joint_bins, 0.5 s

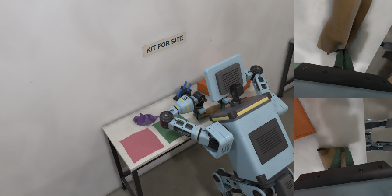R joints 149 36 -94 128 -71 86 0, 390 -115 14, 0 0 -100, -100 -1 0, 12. L joints 138 34 -83 124 -78 96 0, 415 110 13, 2 0 -100, -100 1 -2, 5. Torso joints 216. Base. Camera -668 1016 1213, 75 -34 -56, -49 -86 -13

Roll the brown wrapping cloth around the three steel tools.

128 129 129 129 130 128 129 14 128 128 129 130 129 128 130 0 128 128 128 128
